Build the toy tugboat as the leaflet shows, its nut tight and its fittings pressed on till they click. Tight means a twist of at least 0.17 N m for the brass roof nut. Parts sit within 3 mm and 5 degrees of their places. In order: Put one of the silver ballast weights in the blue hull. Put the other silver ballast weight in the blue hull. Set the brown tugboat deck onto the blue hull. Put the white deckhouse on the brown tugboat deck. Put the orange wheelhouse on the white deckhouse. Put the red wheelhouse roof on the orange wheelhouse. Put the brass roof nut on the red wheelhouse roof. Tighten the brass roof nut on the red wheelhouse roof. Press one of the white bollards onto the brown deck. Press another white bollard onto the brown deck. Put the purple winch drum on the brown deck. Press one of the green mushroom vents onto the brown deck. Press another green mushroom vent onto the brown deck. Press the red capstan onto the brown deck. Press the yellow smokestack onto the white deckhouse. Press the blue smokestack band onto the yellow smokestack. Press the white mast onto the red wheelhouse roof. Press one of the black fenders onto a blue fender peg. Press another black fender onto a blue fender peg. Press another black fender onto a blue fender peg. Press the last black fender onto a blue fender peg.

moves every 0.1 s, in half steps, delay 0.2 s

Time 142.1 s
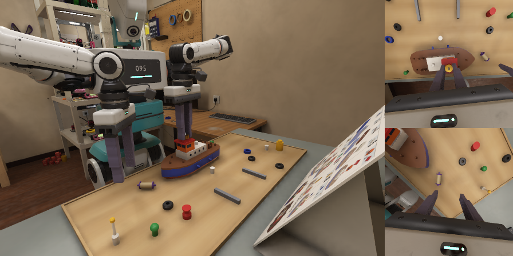C517 R455565363500600500494500400070e383482348 L494557404500600500429500430023e534480467

L502500499500616500500
L501500497500616500500e502510499
L501500497500616500500
L501500497500618500500
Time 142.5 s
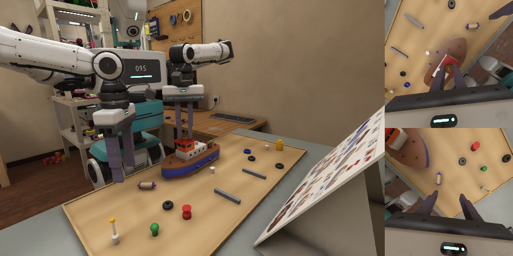C517 R455565363500600500494500400070e383482348 L494557404500600500401500512023e535485467

L499500498500618500500
L499500498500616500500
L499500498500616500500
L498500496500616500500
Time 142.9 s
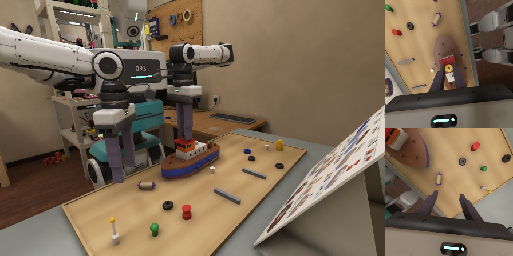C517 R455565363500600500494500400070e383482348 L494557404500600500438500579023e536487467

L498500496500616500500e498504496
L497500499500616500500
L497500499500616500500
L497500499501618502500
